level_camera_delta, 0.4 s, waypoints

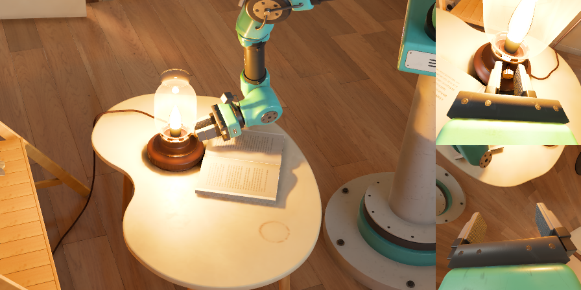R 150 960 1836, -31 93 -21, -94 -26 22, 94. L -6 1195 1570, -93 27 -26, -29 -10 95, 26. Camera 1265, 2 62 78, 100 -4 0

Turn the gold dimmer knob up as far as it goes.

R500500500 L498500500501500500490
